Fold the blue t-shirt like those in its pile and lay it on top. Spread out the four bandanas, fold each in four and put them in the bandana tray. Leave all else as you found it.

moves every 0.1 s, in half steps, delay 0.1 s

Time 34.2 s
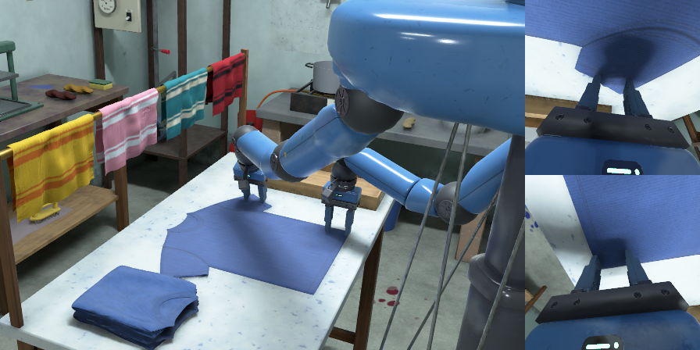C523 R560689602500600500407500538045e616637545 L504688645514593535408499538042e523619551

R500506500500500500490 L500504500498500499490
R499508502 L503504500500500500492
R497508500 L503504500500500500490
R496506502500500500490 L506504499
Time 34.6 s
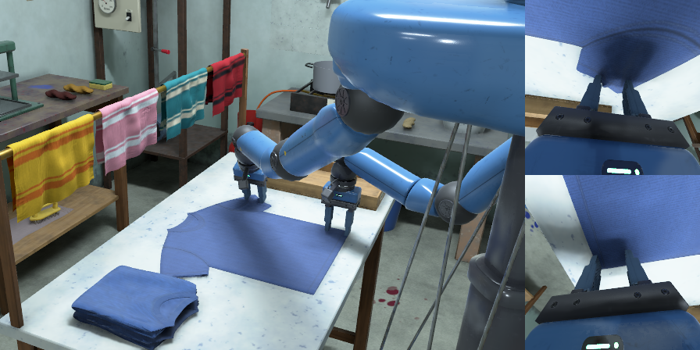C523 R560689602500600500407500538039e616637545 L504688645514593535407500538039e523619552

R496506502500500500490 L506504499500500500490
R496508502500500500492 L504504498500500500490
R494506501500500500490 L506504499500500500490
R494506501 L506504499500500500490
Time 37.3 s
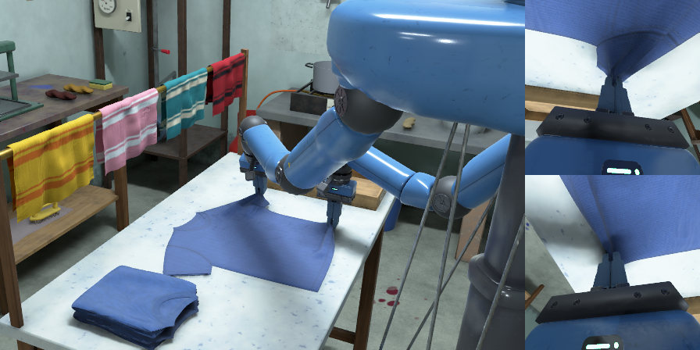C523 R557685606499600503407497538005e614635547 L508679643513593534407499537005e526625548

R508452516509500505500 L503426500499500504500
R507448518511500506500 L502428501499498504500
R508446516512500507500 L500428503499498504500
R508442519515498507500 L502426504501498506500
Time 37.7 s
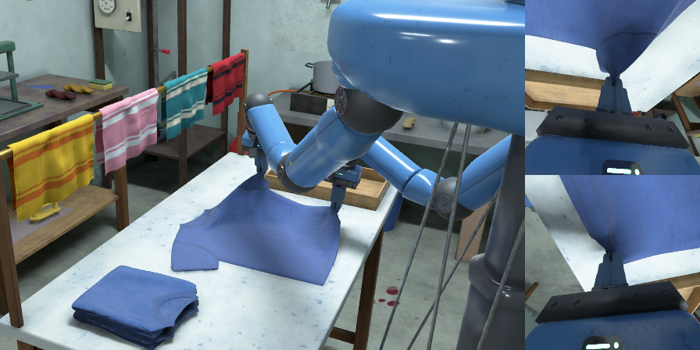C523 R559673609494599511408491537003e615636547 L508662643509594534407495536005e527624548

R508440519515498507500 L503426502502498507500
R508438519514498508500 L500426503502498507500
R507436518515498509500 L502426504504498505500
R507436518515498509500 L502428504504498505500
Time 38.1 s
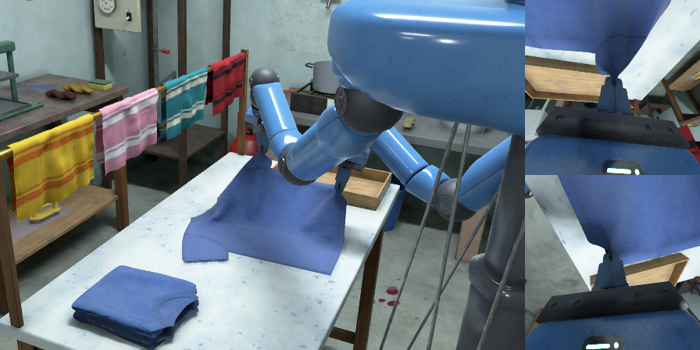C523 R561658614487596524408479534003e617636547 L508644644503593536407490534005e528620552

R507436518517498508500 L502426504504498505500
R507434518517498508500 L502426504504496505500
R508434516517496508500 L502428504505496504500
R508432516517496508500 L504428505505498504500
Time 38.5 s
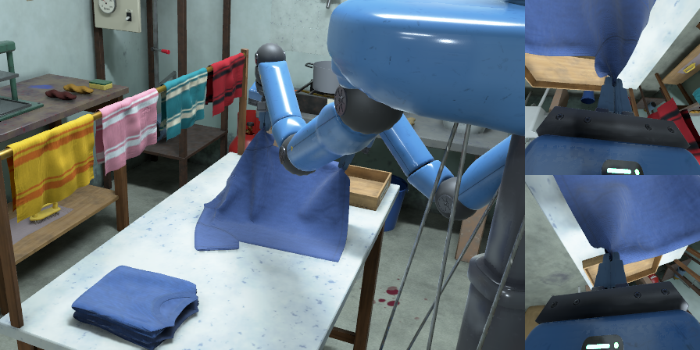C523 R562645618481592534409471529003e617636548 L508629645499592539406486532005e528616555

R506432515515498507500 L504426505508498503500
R506434515515498507500 L502426504508498503500
R506434515515496507500 L501428506508498503500
R506430515516494505500 L502426507508498503500
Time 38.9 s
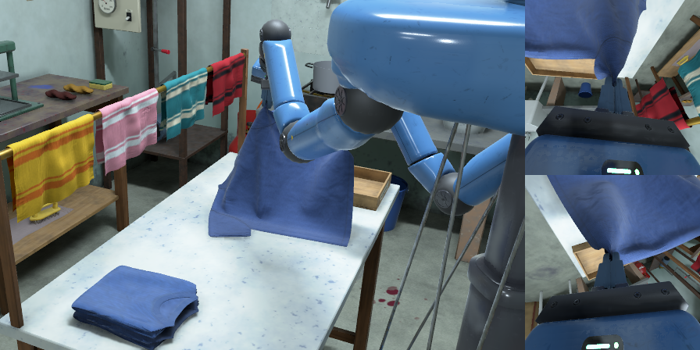C523 R564630621476586544410463523003e616634551 L509613646496590544406482530005e528610559

R505430514516496505500 L504428505508498503500
R505430514516496505500 L504426508510496503500
R506430512518494506500 L504428508510496503500
R506428512518494506500 L504428508510496503500
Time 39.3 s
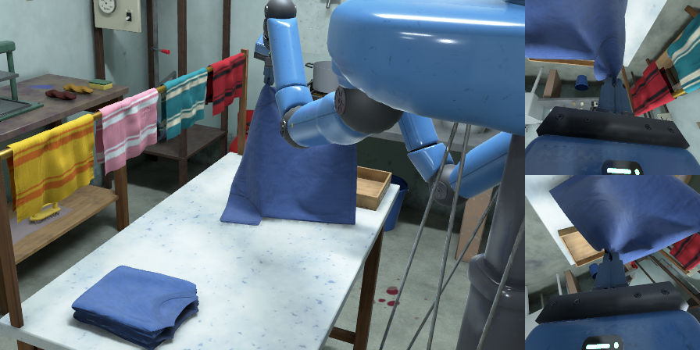C523 R565614624471579554411457515003e614631554 L510597648493586550406478526005e528603563

R506426512516494505500 L505428509510496503500
R506426512516492505500 L505426509512496504500
R506426512519492505500 L503428510512494504500
R504426511519494505500 L503430510512494504500
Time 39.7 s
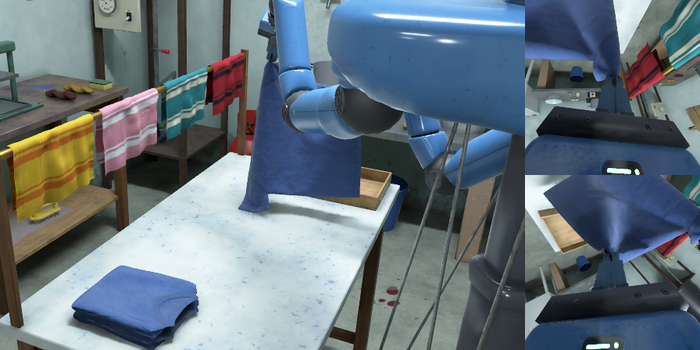C523 R566598627465570562412452504003e612626559 L511581650489582557406473521005e529595567

R503432510516494505500 L504436508511496506500
R503440510515494504500 L505444506509496505500
R502456507512496501500 L505458506509496502500
R502470504509496502500 L502472504506498502500
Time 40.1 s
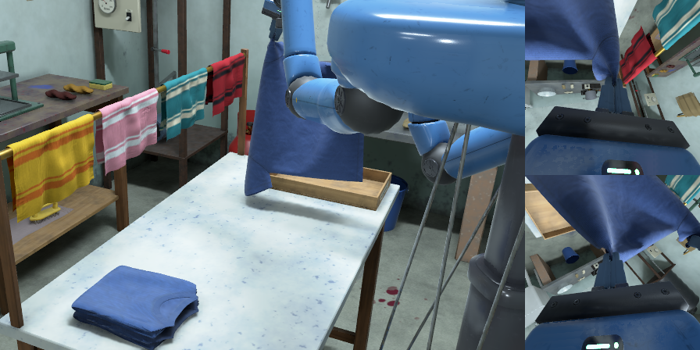C523 R567584629460561568413450494003e611621563 L511567652485577562406469515005e530588570

R502484501 L500484503
L500494500
hold
hold
